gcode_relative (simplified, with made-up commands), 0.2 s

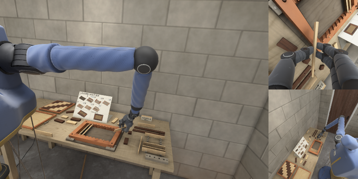R 327 -752 116, 46 26 -85, 76 37 53, 1, tips 0 -8 175, 15 15 178, -15 16 178. Base. Camera -637 -641 790, 94 -18 -29, -16 -98 9

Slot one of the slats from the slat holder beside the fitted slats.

G91 G1 X9.3 Y47.6 Z-1.0 A1.8 B-2.8 C7.8 S0.0
